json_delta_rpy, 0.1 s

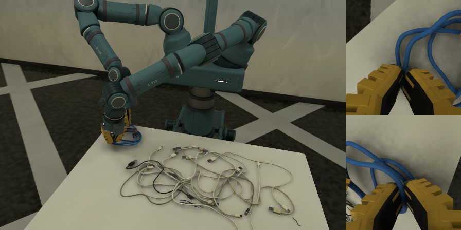R 467 -255 33, 39 23 -89, -89 -14 -43, 3. L 573 -260 40, -10 -18 -98, -68 73 -7, 0. Camera 1243 102 611, -83 -18 -53, -23 97 3

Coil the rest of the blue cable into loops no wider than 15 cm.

{"right": {"position": {"x": 0.2, "y": -0.5, "z": -1.4}, "rotation": {"roll": -0.1, "pitch": 0.1, "yaw": -0.7}, "grip": 0.03}, "left": {"position": {"x": 0.0, "y": 0.3, "z": -1.4}, "rotation": {"roll": 0.1, "pitch": 0.2, "yaw": -0.8}, "grip": 0.19}}
